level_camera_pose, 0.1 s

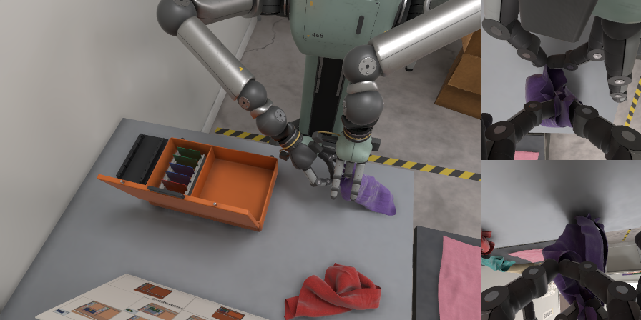R 178 780 447, 67 65 -37, 48 0 87, 0, tips 0 -11 143, 23 77 145, 0 5 143, -23 86 142. L 217 737 450, 7 100 -1, 33 -1 95, 0, tips 0 10 143, 23 -87 141, 0 -6 144, -23 -77 145. Base. Camera 896, -7 83 55, 100 9 0
R544695362567565463548500587000t500500500i500500500m500500500r500500500 L554684363507600499533499595000t500500500i500500500m500500500r500500500 B500500500

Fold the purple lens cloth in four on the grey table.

R545692362565567465547501588000t500516492m500479488r500503498 L555683362502600500533499595000t500483491i500498499m500524486
